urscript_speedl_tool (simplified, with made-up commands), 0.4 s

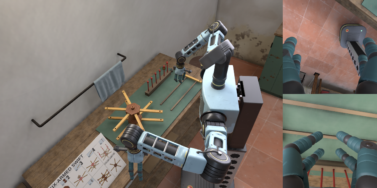R 163 1249 1286, 0 100 -1, -51 -1 -86, 22, tips 19 -20 131, 19 19 131, -19 19 131, -19 -19 131. L -115 921 448, 0 100 0, 17 0 99, 112, tips 19 66 131, 19 -66 131, -19 -66 131, -19 66 131. Base. Camera 1404, -8 73 68, 99 11 0

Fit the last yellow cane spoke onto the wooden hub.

right: speedl(in_tool([0.027, -0.217, 0.073, 0.02, -0.02, 0.21]), a=5)
right: rq_move(203)
right: set_thumb([0.000, 0.000, 0.000])
right: set_index([0.000, 0.000, 0.000])
right: set_middle([0.000, 0.000, 0.000])
right: set_ring([0.000, 0.000, 0.000])
left: speedl(in_tool([0.000, 0.001, 0.000, 0.00, 0.00, 0.00]), a=5)
left: rq_move(0)
left: set_thumb([0.000, 0.000, 0.000])
left: set_index([0.000, 0.000, 0.000])
left: set_middle([0.000, 0.000, 0.000])
left: set_ring([0.000, 0.000, 0.000])
set_base([0.000, 0.000, 0.000])
